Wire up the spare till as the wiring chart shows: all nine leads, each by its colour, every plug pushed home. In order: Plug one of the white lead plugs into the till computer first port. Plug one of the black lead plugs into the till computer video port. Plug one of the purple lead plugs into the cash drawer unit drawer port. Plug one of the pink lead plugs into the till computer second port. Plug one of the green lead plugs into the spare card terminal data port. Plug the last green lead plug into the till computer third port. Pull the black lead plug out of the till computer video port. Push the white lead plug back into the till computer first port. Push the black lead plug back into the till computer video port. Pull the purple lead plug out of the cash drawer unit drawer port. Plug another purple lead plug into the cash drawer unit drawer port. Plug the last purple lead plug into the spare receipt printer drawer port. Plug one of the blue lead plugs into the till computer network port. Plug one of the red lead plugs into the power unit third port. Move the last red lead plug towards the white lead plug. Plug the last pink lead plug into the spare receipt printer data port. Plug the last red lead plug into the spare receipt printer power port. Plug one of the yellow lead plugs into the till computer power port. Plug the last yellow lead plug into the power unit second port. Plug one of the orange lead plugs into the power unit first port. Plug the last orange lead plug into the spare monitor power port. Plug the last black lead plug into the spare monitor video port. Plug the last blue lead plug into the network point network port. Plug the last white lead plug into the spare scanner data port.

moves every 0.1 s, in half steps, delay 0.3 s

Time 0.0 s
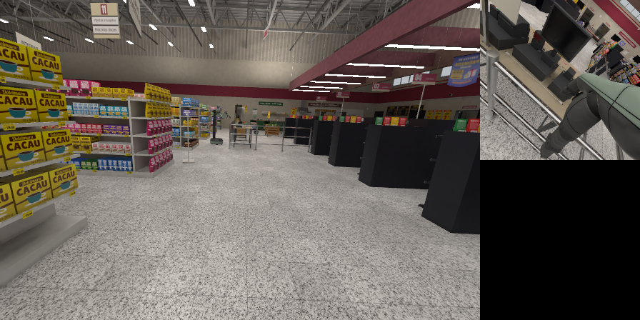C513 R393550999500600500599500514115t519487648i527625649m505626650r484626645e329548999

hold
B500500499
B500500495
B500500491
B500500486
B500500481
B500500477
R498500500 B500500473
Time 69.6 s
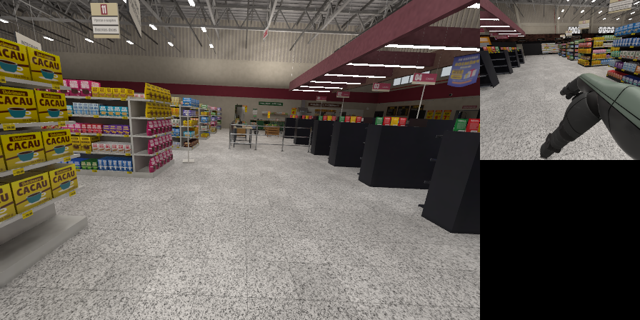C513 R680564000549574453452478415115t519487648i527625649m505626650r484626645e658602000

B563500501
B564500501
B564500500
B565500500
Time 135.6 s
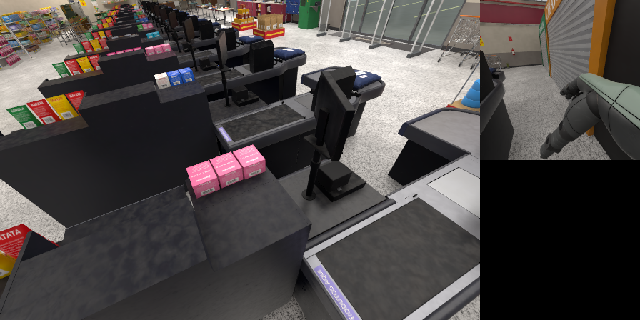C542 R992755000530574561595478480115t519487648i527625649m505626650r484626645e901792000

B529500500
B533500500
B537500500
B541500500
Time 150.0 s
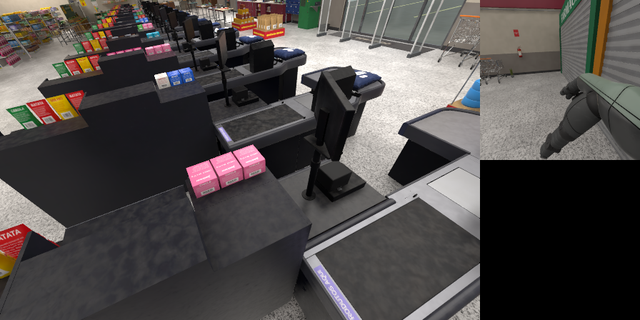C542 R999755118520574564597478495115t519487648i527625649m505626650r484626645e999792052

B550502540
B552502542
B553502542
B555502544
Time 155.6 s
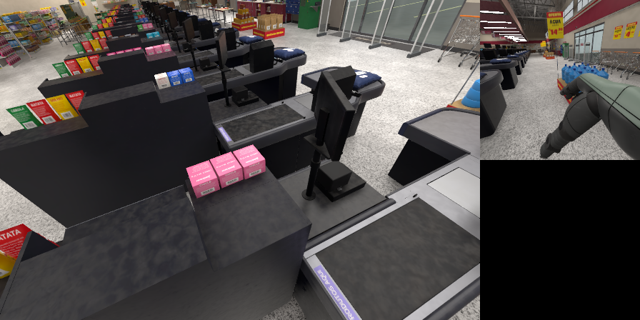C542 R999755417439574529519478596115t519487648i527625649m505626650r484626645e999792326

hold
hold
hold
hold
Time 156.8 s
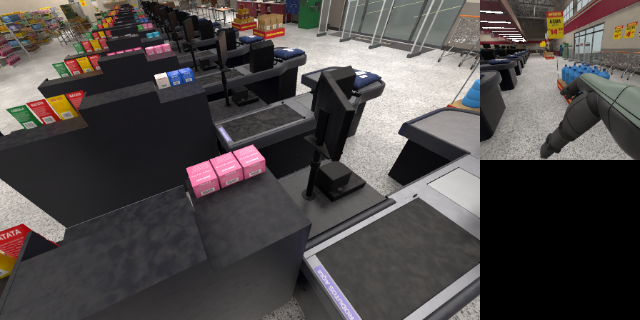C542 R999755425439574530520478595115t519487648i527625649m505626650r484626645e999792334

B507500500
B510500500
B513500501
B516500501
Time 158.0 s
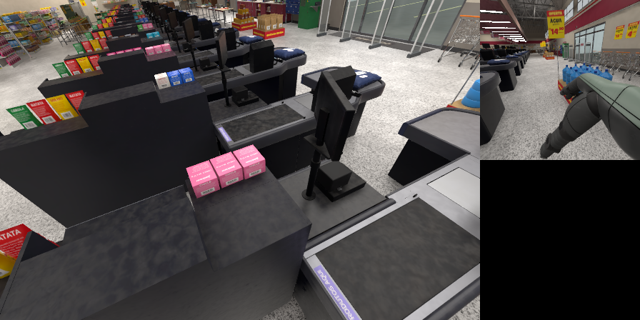C542 R999755441439574530519478595115t519487648i527625649m505626650r484626645e999792350

B540500501
B542500501
B544500501
B546500500
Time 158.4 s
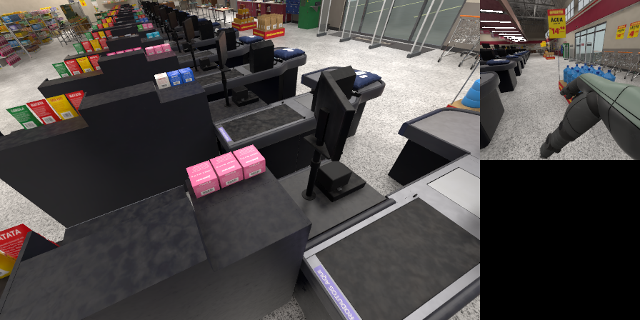C542 R999755455439574530519478596115t519487648i527625649m505626650r484626645e999792364

B548500500
B551500501
B553500501
B554500501
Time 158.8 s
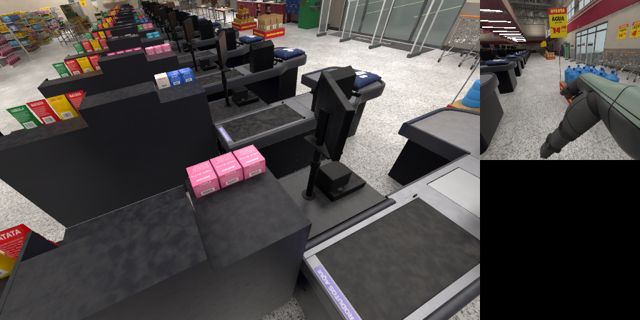C542 R999755473439574529519478596115t519487648i527625649m505626650r484626645e999792382

B555500501
B557500501
B559500501
B560500501
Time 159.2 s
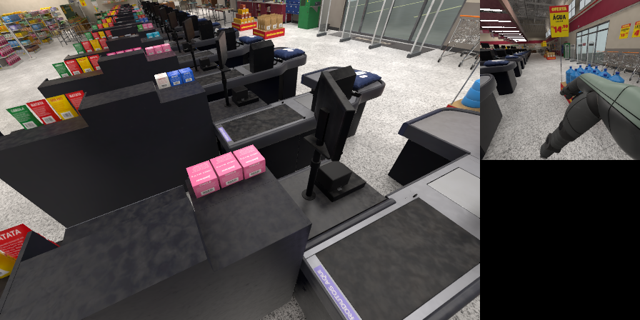C542 R999755494439574529519478596115t519487648i527625649m505626650r484626645e999792403

B561500501
B563500501
B564500501
B564500501
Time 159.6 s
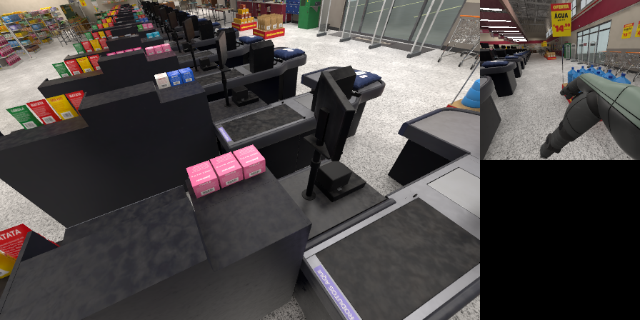C542 R999755517439574529519478596115t519487648i527625649m505626650r484626645e999792427

B565500501
B566500501
B566500501
B567500501
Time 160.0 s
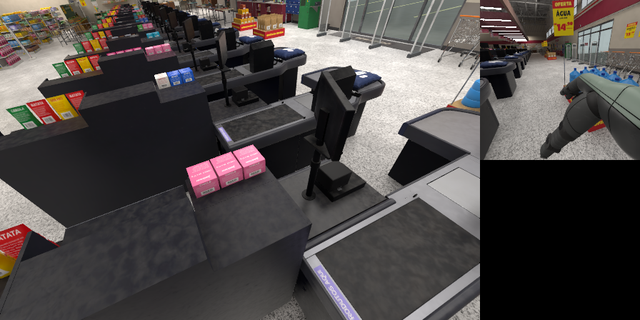C542 R999755543439574529518478596115t519487648i527625649m505626650r484626645e999792453

B567500502
B567500502
B567500501
B567500501
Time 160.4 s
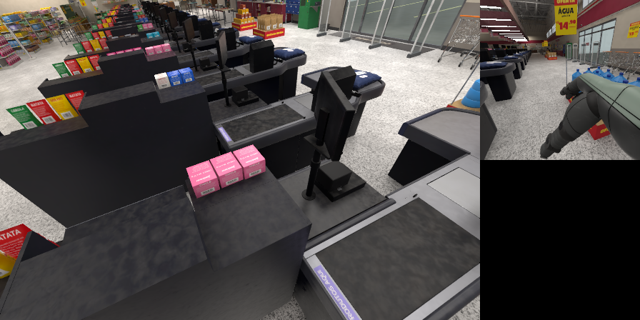C542 R999755570439574529518478596115t519487648i527625649m505626650r484626645e999792480

B567500501
B566500501
B566500501
B565500501
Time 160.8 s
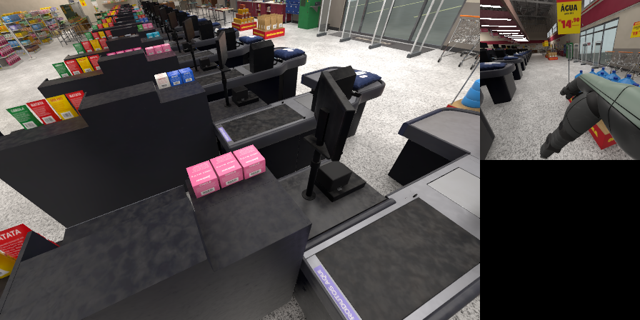C542 R999755597439574528518478596115t519487648i527625649m505626650r484626645e999792507

B564500501
B563500501
B563500501
B562500501
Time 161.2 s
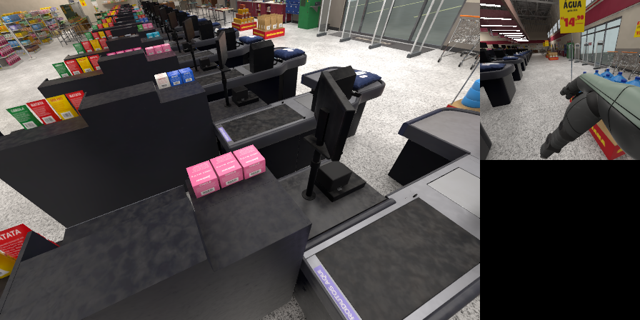C542 R999755623439574528517478596115t519487648i527625649m505626650r484626645e999792533

B561501501
B559501501
B557500499
B556500499
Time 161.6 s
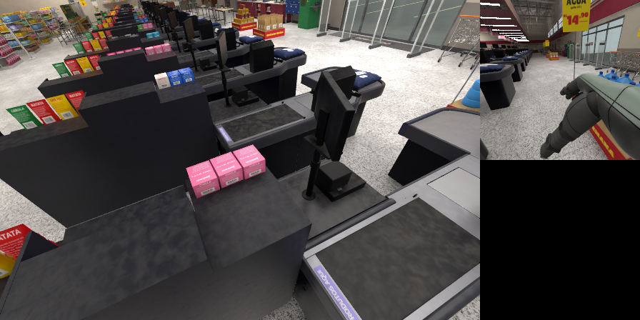C542 R999755648438574528517478596115t519487648i527625649m505626650r484626645e999792559

B554500501
B552500501
B551500501
B549500501
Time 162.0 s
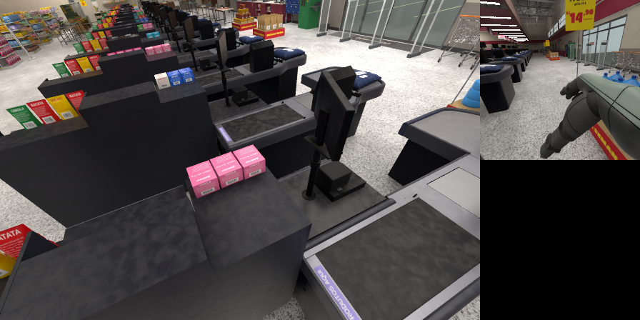C542 R999755672438574528517478596115t519487648i527625649m505626650r484626645e999792582

B547500501
B544500501
B542500500
B540500500
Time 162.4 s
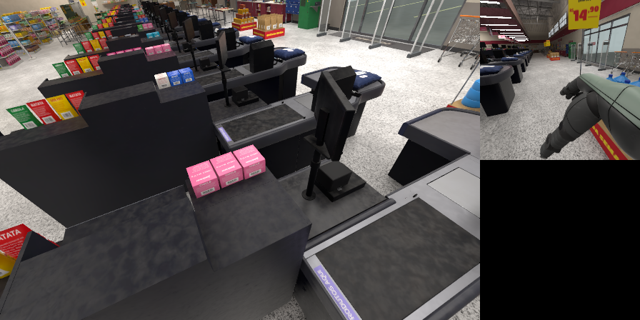C542 R999755692438574528516478596115t519487648i527625649m505626650r484626645e999792603

B538500501
B535500501
B532500500
B529500500
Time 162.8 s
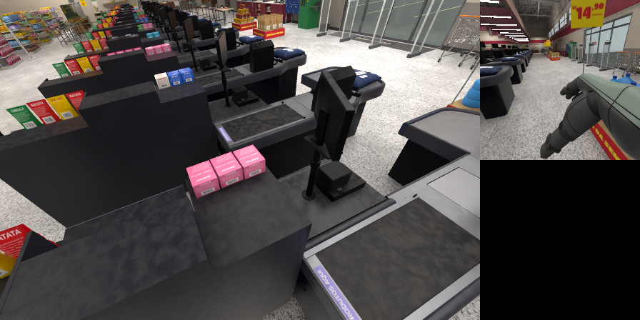C542 R999755709438574528516478596115t519487648i527625649m505626650r484626645e999792620

B527500501
B525500501
B522500500
B519500500
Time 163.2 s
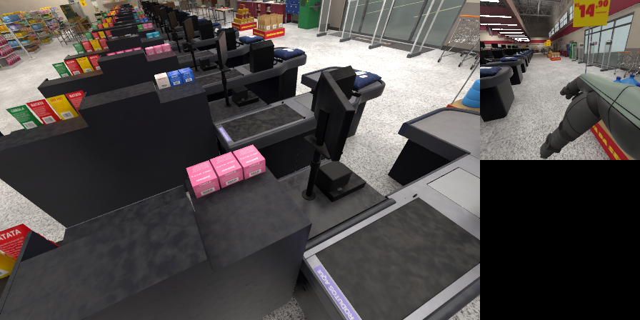C542 R999755722438574527516478596115t519487648i527625649m505626650r484626645e999792633

B516500500
B513500500
B510500500
B508500500
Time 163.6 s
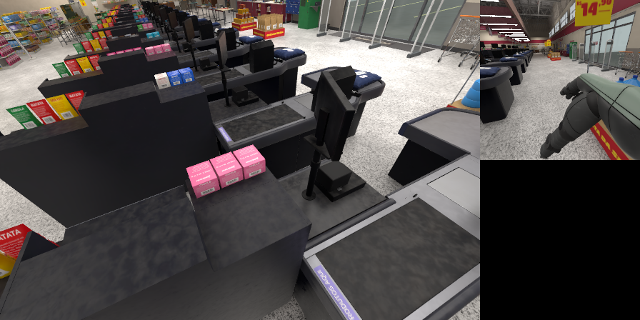C542 R999755731438574527516478596115t519487648i527625649m505626650r484626645e999792642

B505500500
hold
B502500500
B506500500
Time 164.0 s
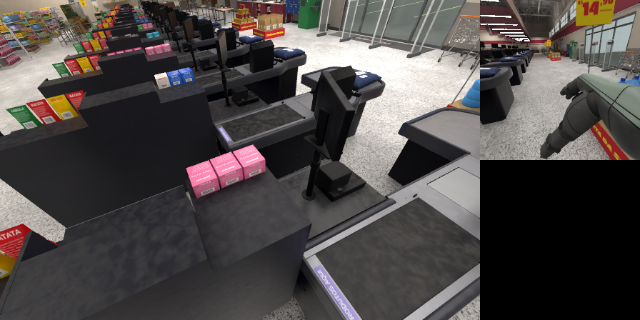C542 R999755735438574527516478596115t519487648i527625649m505626650r484626645e999792646

B510500500
B514500500
B518500500
B522500500
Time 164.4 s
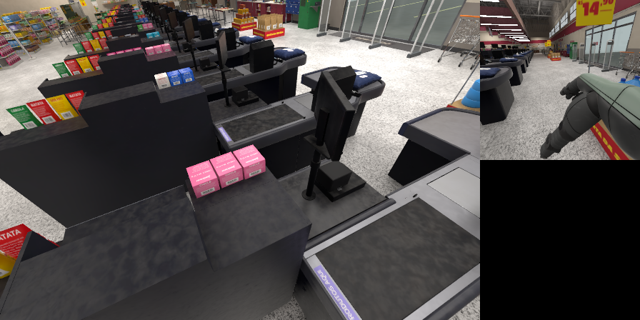C542 R999754736438573528516477596115t519487648i527625649m505626650r484626645e999792648

B526500500
B530500500
B533500500
B537500500
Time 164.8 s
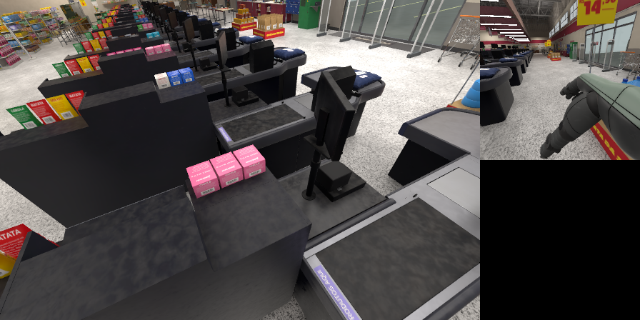C542 R999755744438574528516478596115t519487648i527625649m505626650r484626645e999792655

B540500500
B544500500
B547500500
B549500500
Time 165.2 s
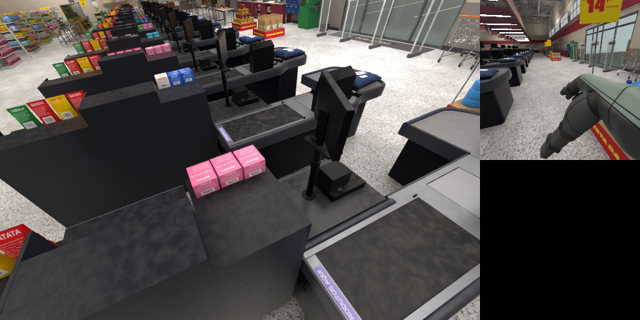C542 R999755757438574528516478596115t519487648i527625649m505626650r484626645e999792668

B552500500
B555500500
B557500500
B558500500
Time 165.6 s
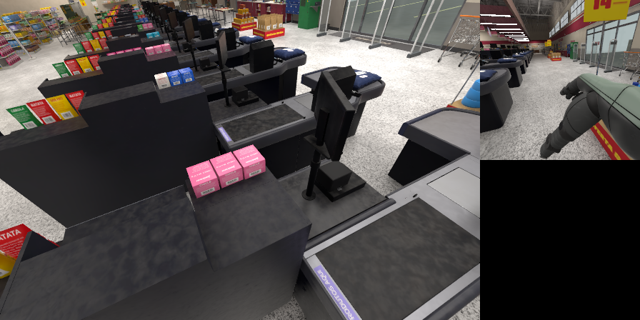C542 R999755776438574527516478596115t519487648i527625649m505626650r484626645e999792686

B560500499
B562500499
B563500500
B564500500
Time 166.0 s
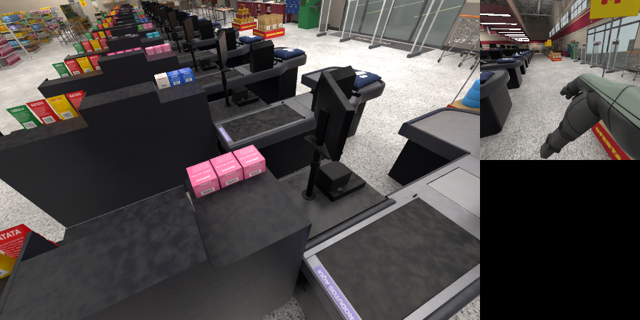C542 R999755798438574527516478596115t519487648i527625649m505626650r484626645e999792709

B565500500
B566500500
B566500500
B566500500
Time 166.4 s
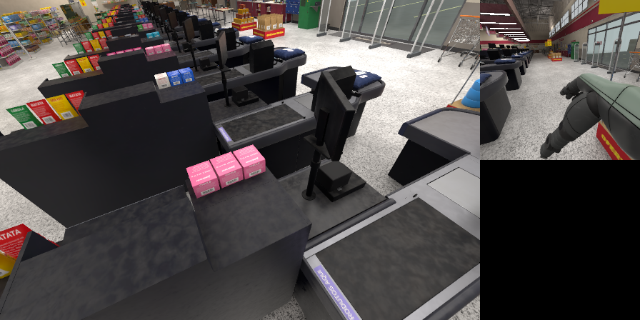C542 R999755824438574528516478596115t519487648i527625649m505626650r484626645e999792734

B565500500
B565500500
B564500500
B563500500
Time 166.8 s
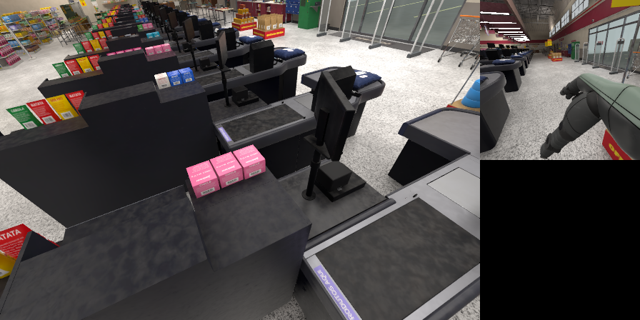C542 R999755850438574528516478596115t519487648i527625649m505626650r484626645e999792761

B561500499
B560500499
B559500500
B557500500
